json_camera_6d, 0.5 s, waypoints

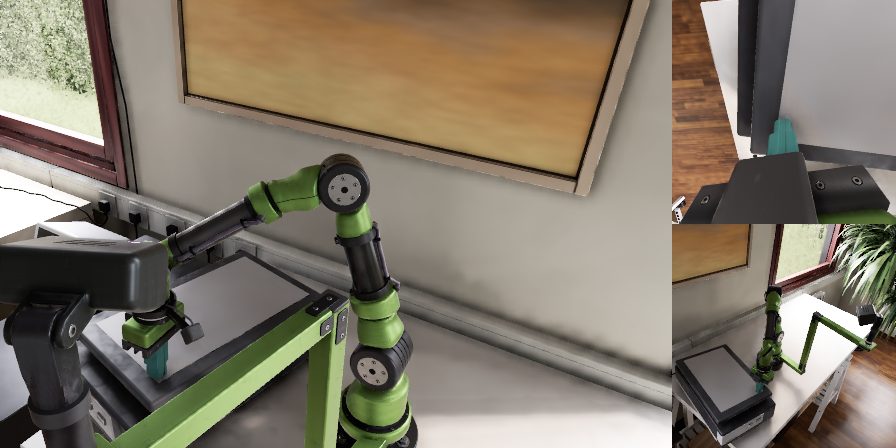R -307 248 855, -14 87 48, 37 -40 84, 0. Camera 790, 7 -89 -45
{"arm": {"position": [-0.307, 0.248, 0.855], "rotation": [-0.918, -0.293, 0.266, 0.371, -0.405, 0.836], "gripper": 0.000}}

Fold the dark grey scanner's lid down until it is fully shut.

{"arm": {"position": [-0.302, 0.209, 0.835], "rotation": [-0.918, -0.297, 0.264, 0.371, -0.404, 0.836], "gripper": 0.040}}
